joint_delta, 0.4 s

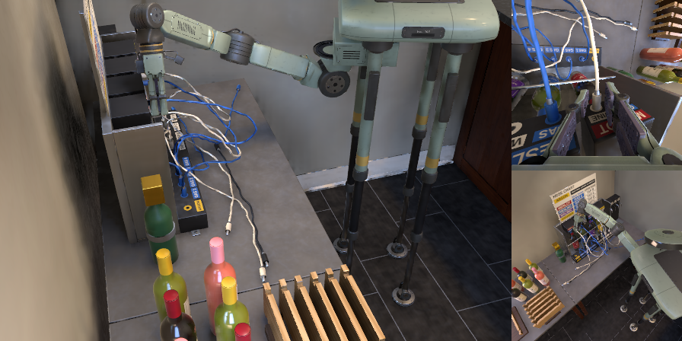R joints -15 113 -64 36 102 -107 41, 712 436 1127, -10 39 -91, -35 85 40, 27. Torso joints 581. Base. Camera 289 1691 1924, 10 -78 -62, -99 -10 -3

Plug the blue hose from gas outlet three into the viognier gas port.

R576511556663535474676500 B500500500
